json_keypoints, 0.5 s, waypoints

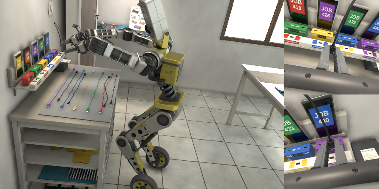R 717 57 251, 85 31 -43, 34 -94 0, 15. L 561 218 273, 86 30 -41, 33 -94 1, 11. Base. Camera -329 1518 792, 25 -86 -45, -93 -33 13
{"right": {"points": [614.7, 19.5, 302.3, 710.8, 72.8, 251.0, 722.6, 40.2, 251.0]}, "left": {"points": [457.6, 182.2, 322.9, 566.2, 202.9, 273.6, 555.9, 232.4, 273.3]}, "base": [0.0, 0.0, 0.000]}

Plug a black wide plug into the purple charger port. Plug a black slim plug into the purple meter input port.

{"right": {"points": [609.5, 34.7, 265.6, 708.9, 80.3, 215.1, 715.6, 61.5, 215.2]}, "left": {"points": [457.4, 182.3, 322.9, 564.2, 208.1, 273.5, 557.5, 227.3, 273.3]}}
